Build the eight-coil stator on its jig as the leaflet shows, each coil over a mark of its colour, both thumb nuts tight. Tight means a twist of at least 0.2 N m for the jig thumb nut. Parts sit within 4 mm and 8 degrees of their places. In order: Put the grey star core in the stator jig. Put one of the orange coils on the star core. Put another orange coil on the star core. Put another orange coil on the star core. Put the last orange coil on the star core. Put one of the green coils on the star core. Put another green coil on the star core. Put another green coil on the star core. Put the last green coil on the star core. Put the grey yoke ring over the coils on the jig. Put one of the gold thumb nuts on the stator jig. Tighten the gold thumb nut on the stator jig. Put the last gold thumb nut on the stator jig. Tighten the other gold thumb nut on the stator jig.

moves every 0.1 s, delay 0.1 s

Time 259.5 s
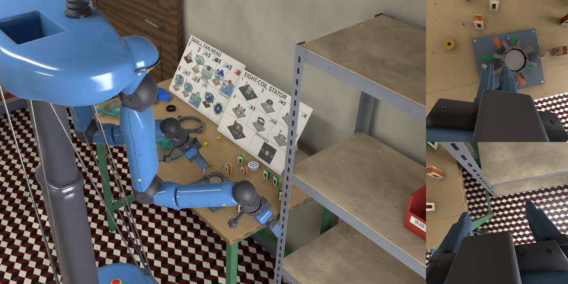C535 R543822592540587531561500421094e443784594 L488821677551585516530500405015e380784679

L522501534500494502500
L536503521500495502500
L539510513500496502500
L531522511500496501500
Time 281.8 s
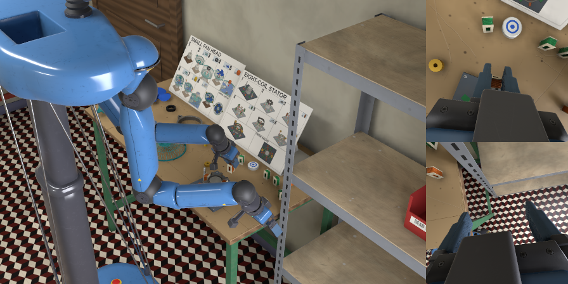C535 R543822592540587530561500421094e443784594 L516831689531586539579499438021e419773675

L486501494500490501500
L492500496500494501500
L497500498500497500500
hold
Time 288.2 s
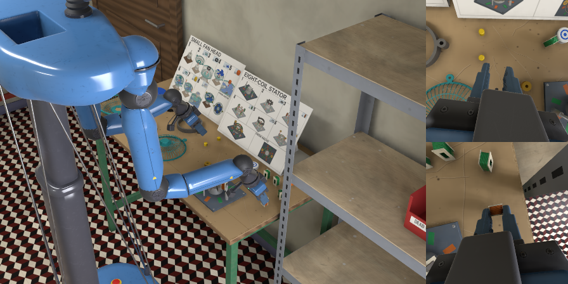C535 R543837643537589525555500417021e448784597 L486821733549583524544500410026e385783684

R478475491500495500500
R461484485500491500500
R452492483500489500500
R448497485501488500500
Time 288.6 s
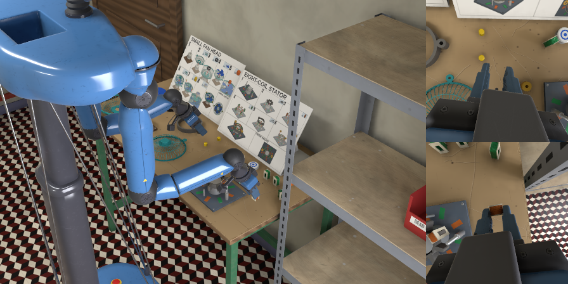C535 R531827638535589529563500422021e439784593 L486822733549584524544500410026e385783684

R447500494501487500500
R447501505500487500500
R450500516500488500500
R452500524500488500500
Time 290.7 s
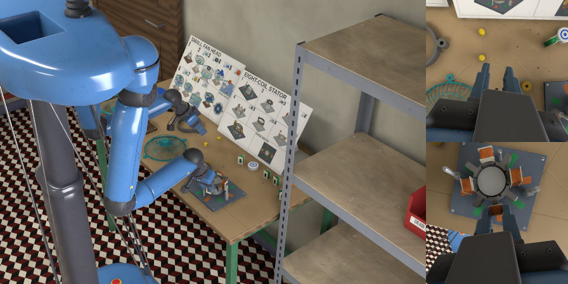C535 R492834656522589540587501450021e424780575 L486821733549583524544500410026e385783684

hold
hold
R500499500500500500510
R500499500500500500505
hold
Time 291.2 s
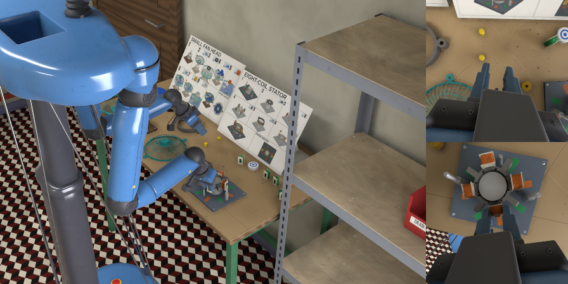C535 R493834657522589539587501450021e425780576 L486821733549583524544500410026e385783684

R500500500
R500498500
R500486499
R502474500500501500500
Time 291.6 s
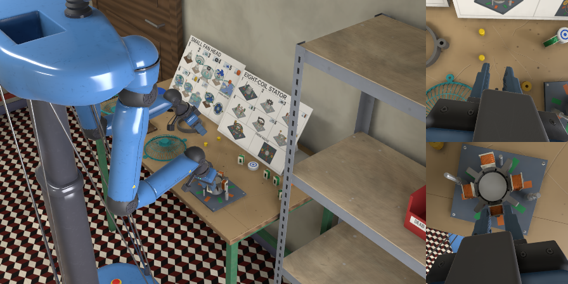C535 R493833657522589540587501450026e425780576 L486821733549583524544500410026e385783684

R515477505500503500500
R530486510500506500508
R542496513500509499500
R549502515501511499500
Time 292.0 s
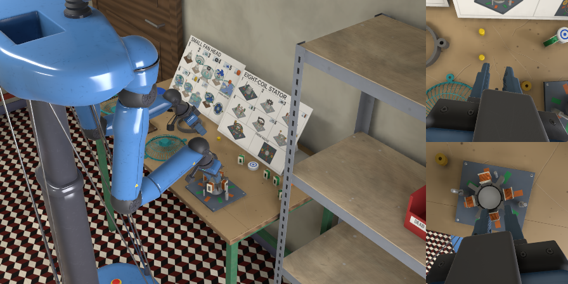C535 R500824659524589539584501446026e429782581 L485821733549583525544500410026e385783684

R552504516501511499500
R552504515501511499500
R552504515501511499500
R551504515501511499500
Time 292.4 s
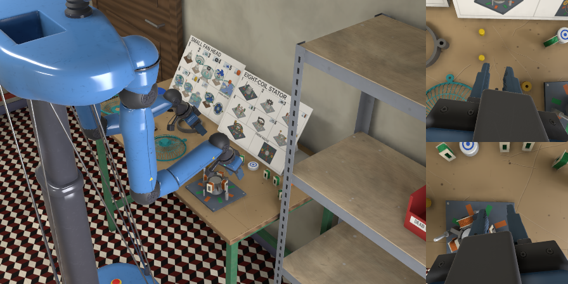C535 R522826666531588535574501433034e443784595 L486821733549583524544500410026e385783684

R551504515500512499500
R552505515500512498500
R550507515501511498500
R545509514501510499500
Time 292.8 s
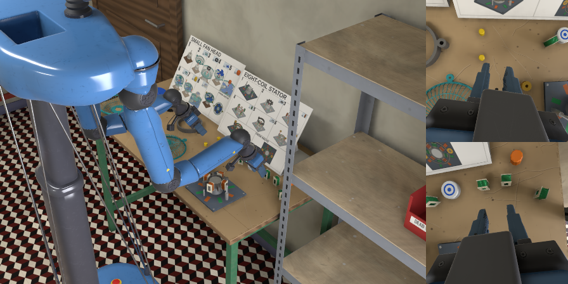C535 R545828673538587530561500421034e459781607 L486821733549583524544500410026e385783684

R533509510500507499500
R520508505500504499500
R508504502
hold
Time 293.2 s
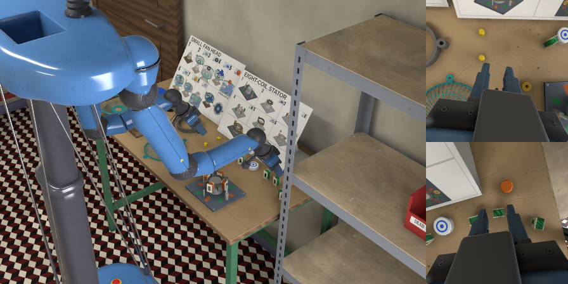C535 R560832678542587526552500415034e471777615 L486822733549584524544500410026e385783684

R500500500
hold
R500500500
L500500500
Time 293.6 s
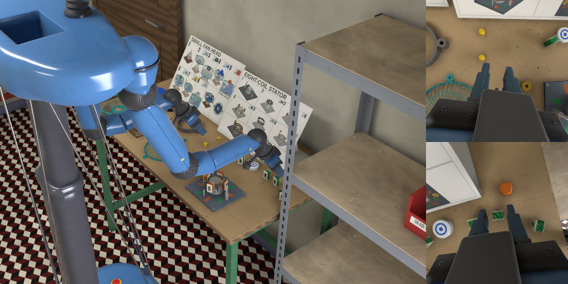C535 R561833678542587526552500415034e471776616 L486821733549583524544500410026e385783684

R501504502500501500500
R503509504
R506514505500501499500
R509517505
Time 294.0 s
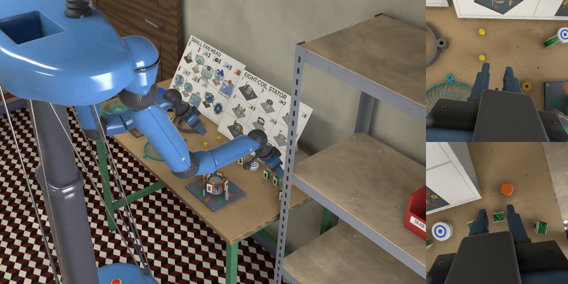C535 R561835679543587526551500414034e472776616 L486821733549583524544500410026e385783684

R508514504
R505510503
hold
hold
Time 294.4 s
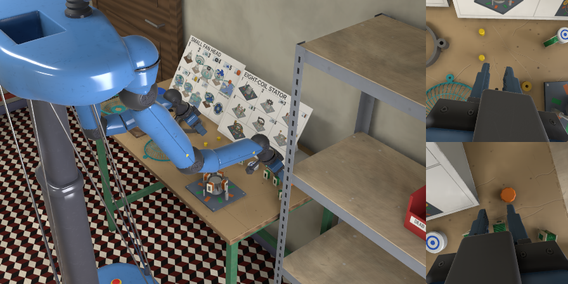C535 R565841681543586525551500414034e476773619 L486822733549583524544500410026e385783684

hold
R499500500500500500466
hold
hold
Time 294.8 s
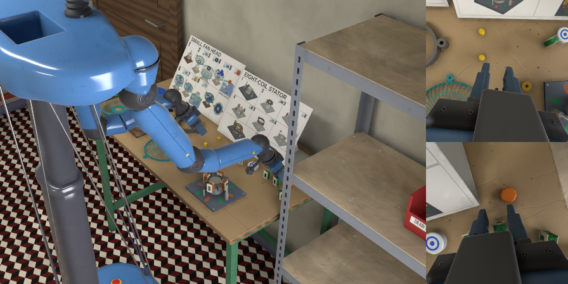C535 R565841681544586525551500414034e476773619 L486821733549583524544500410026e385783684

hold
R500500499
hold
hold
hold
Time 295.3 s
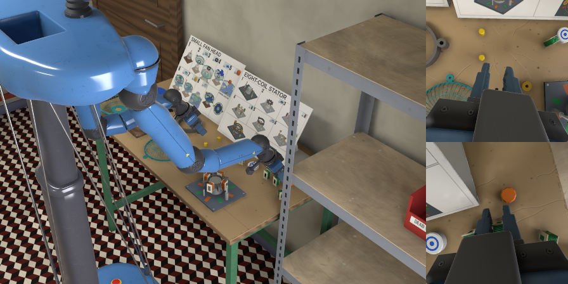C535 R565841681544586525551500414021e476773619 L486821733549583524544500410026e385783684

hold
hold
R501500500
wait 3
R500492500
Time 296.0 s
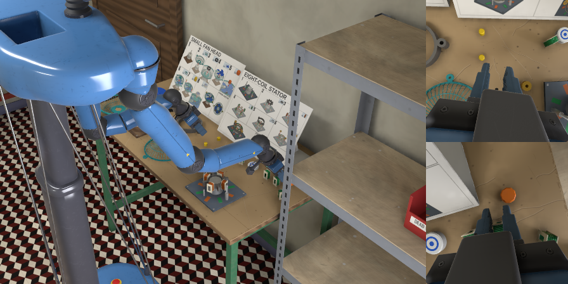C535 R565841681543586525551500414021e476773619 L486821733549583524544500410026e385783684

R499484500
R496478499500501500500
R490476498500502500500
R478476496500504500500
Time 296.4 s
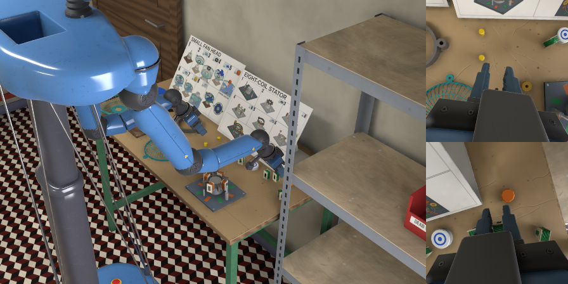C535 R564834680544586525550500413021e475774618 L486822733549584524544500410026e385783684

R466480494500506500500
R458488493500508500500
R454496493500509501500
R453500492500509501500
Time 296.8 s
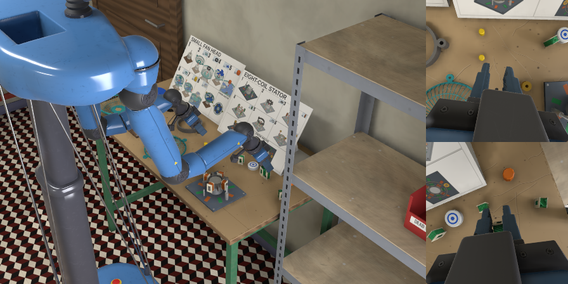C535 R548827678546586521541500409021e464779613 L486821733549583524544500410026e385783684

R454501492500508500500
R457506493500508500500
R462510493500507500500
R474512495500505500500
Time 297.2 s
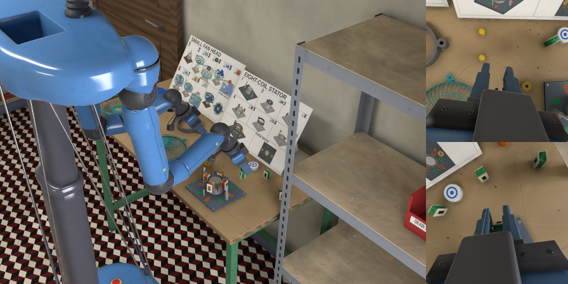C535 R529828674548586515529500404021e451783605 L486821733549583524544500410026e385783684

R485511497
R494506499500501501500
R498502500
hold
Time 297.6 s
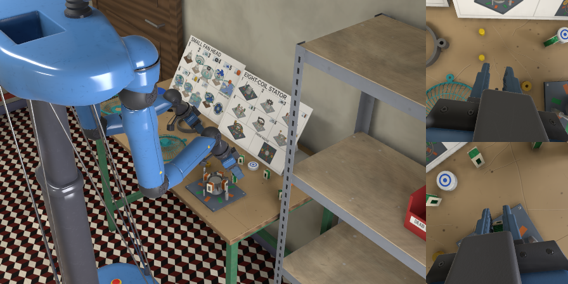C535 R523832673548587513526501403021e447783601 L486821733549583524544500410026e385783684

hold
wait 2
R496502500
R493504500
R491503499
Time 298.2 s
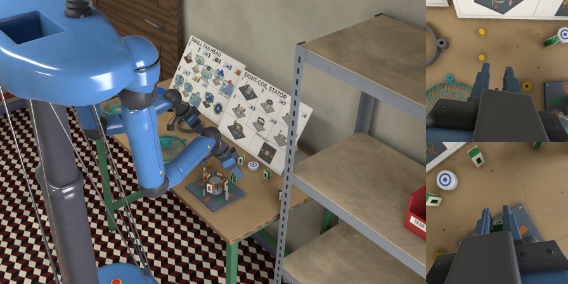C535 R522832673548587513526501403021e447783601 L486821733549583524544500410026e385783684

R491501498
R490500497
R489500497
R489500497
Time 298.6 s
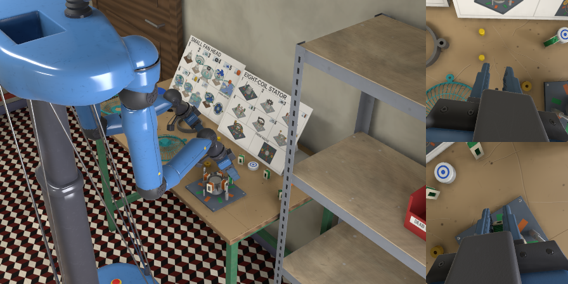C535 R518833672548587513526501403021e445784598 L486822733549583524544500410026e385783684

R490500498
R494500499
hold
hold
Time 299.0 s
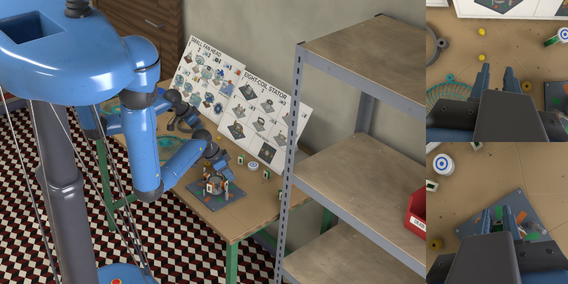C535 R514833672548587513526501403021e443784596 L486821733549583524544500410026e385783684

R500500500500500499510
R500499500500500499505
hold
hold
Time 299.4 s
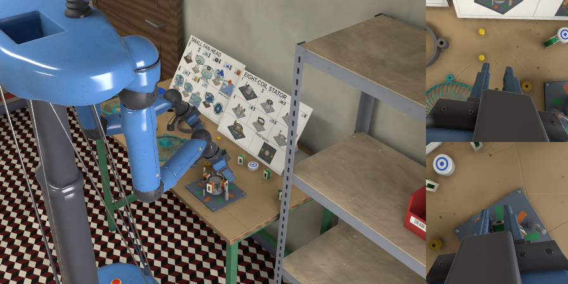C535 R514833672549586513526501403031e443784596 L486821733549583524544500410026e385783684

hold
hold
R500498499
R500486500
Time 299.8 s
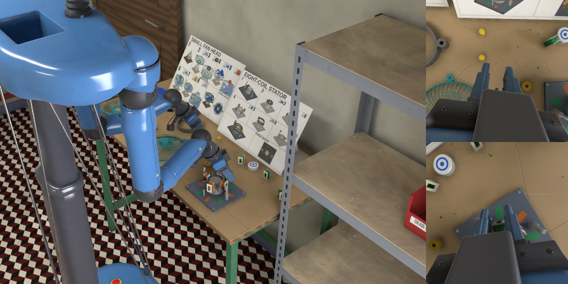C535 R514833672549586513526501403026e443784596 L486821733549583524544500410026e385783684

R502474501
R512478506500496500500
R525490511499492500508
R535501516499489500500
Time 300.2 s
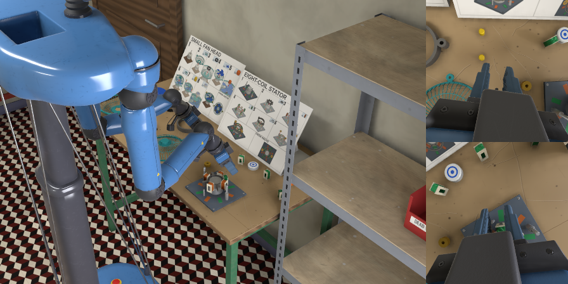C535 R518825673548586515530500405026e444784597 L486821733549583524544500410026e385783684

R542508518500488500500
R544510519500487500500
R543510519500486500500
R541510518500486500500
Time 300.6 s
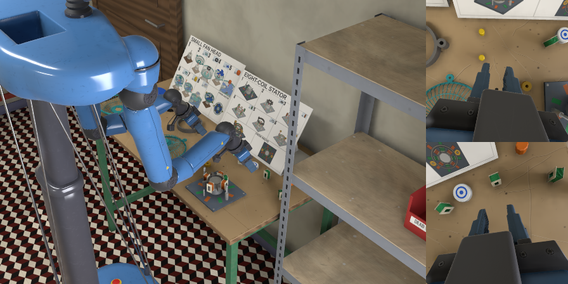C535 R536829681544587523547500412034e454782608 L486822733549583524544500410026e385783684

R538509517500488500500
R529506513500491500500
R518504508500494500500
R507502504
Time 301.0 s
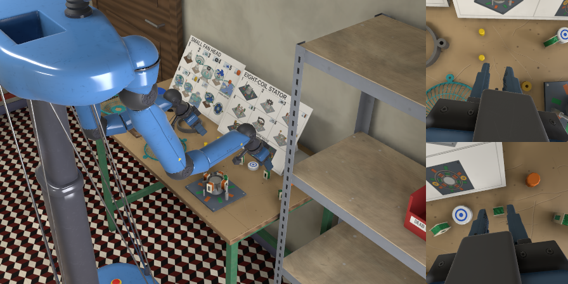C535 R551832688540587530561500421034e467777617 L486822733549583524544500410026e385783684

hold
R499499500
hold
R501501500
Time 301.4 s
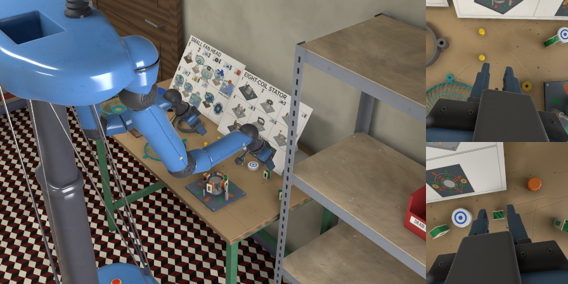C535 R552832688539587530562500421034e469777618 L486821733549583524544500410026e385783684

R502504502501501500500
R504508503
R506515505500501500500
R508518506
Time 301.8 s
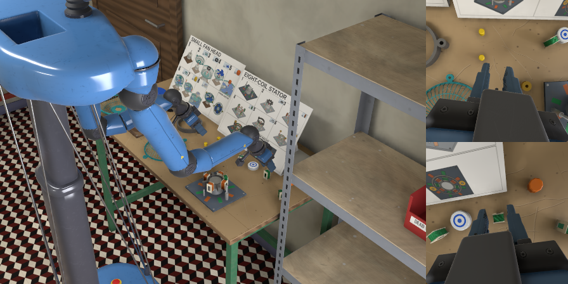C535 R553835689540586531561500421034e470776618 L486821733549583524544500410026e385783684

R506514505
R504509503
R502504502
hold
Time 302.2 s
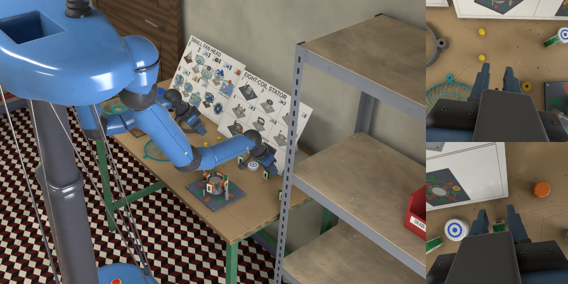C535 R556841692540587530561500420034e473774622 L486822733549583524544500410026e385783684

hold
R500500499500500500466
hold
R500500500
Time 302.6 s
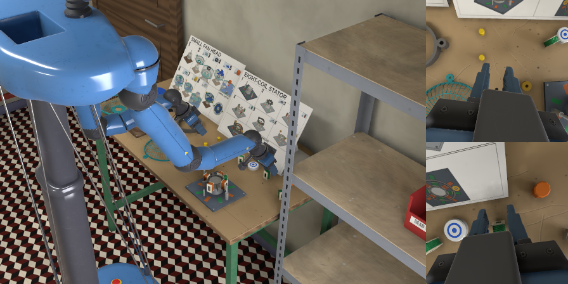C535 R556841691540587530561500420034e474774622 L486821733549583524544500410026e385783684

hold
hold
hold
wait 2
R500492500
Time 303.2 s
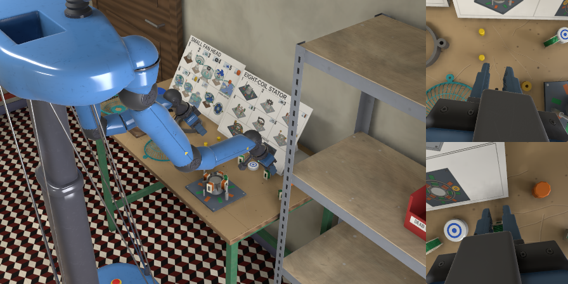C535 R556841691540587530561500420021e474774622 L486821733549583524544500410026e385783684

R499484500
R495477500500498500500
R489472500500494500500
R480475501500489500500
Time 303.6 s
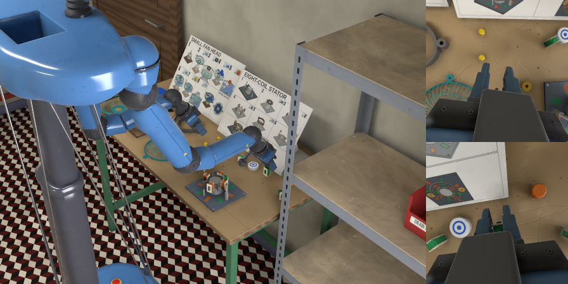C535 R555835691540586531561500421021e472775621 L486822733549583524544500410026e385783684

R471482501500485500500
R468491501501482500500
R467497501501482500500
R467500500500482500500
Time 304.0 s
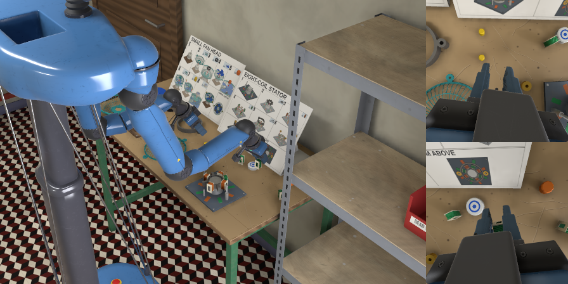C535 R544827692532586539577500436021e465778615 L486821733549583524544500410026e385783684

R467500500500482500500
R467500500500482500500
R467500500500482500500
R466500500500482501500
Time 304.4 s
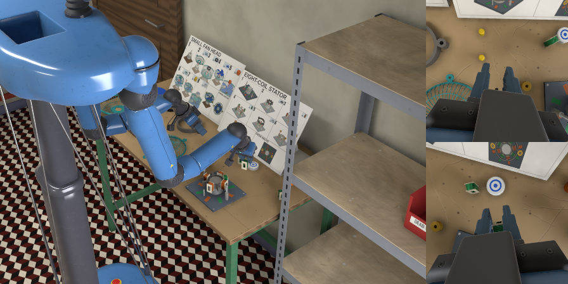C535 R529827692521586546591500459021e459781610 L486821733549583524544500410026e385783684

R467500500500482501500
R467500500500482500500
R466500499500482500500
R466499499500483500500
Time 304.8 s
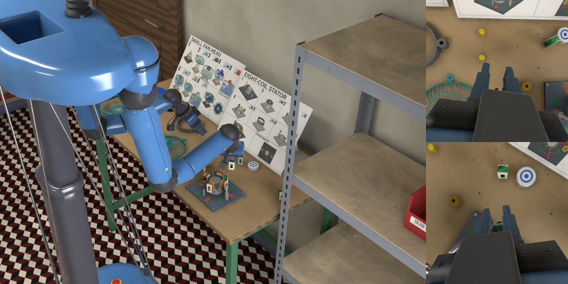C535 R514827692508586550599500486021e454782606 L486821733549583524544500410026e385783684

R467500499500483501500
R468504499500483501500
R470509499500484500500
R477511499500488500500
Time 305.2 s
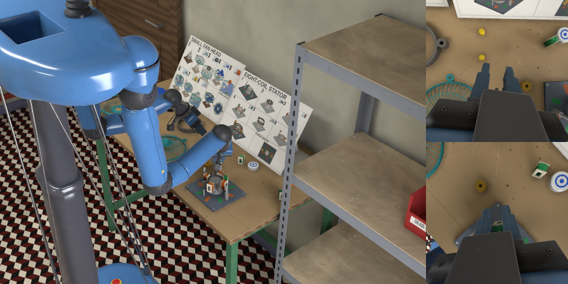C535 R500828691494586550599500512021e450783602 L486821733549583524544500410026e385783684

R486510499500492501500
R494506499
R498502500500499500500
hold
